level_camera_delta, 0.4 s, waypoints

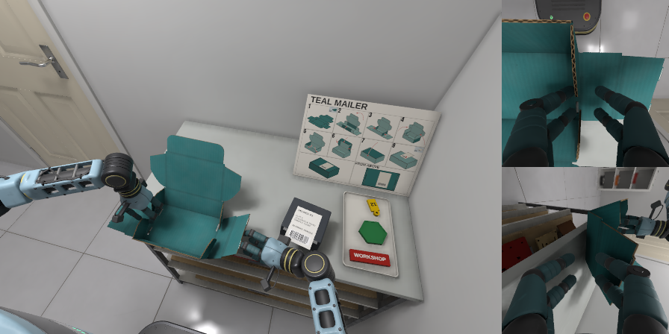R -22 699 286, -77 43 48, -44 -89 8, 28, tips 18 -22 131, 19 22 131, -19 22 131, -19 -22 131. L -337 706 387, 0 100 0, -96 0 27, 26, tips 19 21 131, 19 -22 131, -19 -21 131, -19 21 131. Base. Camera 1548, -1 78 63, 100 1 0

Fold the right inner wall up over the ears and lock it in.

R500500500500500500501t500499500i500501500m500500501r500499500 L504500499500500500488t500493500i500505500m500506500r500494500 B500500500
